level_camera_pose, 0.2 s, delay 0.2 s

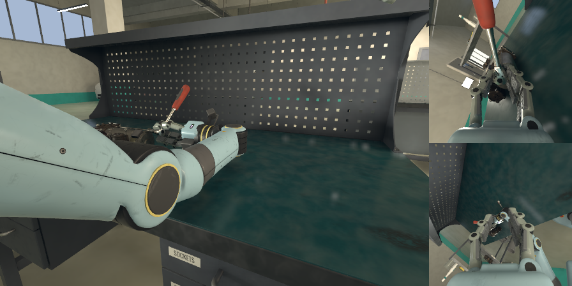R 291 -157 452, -24 87 43, 20 47 -86, 34. L -160 138 623, -90 0 43, 22 86 46, 25. Head 26 16. Camera 214, 0 27 96, 100 0 0
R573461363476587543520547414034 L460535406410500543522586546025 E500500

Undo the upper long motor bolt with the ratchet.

L460535406410500543543513589017
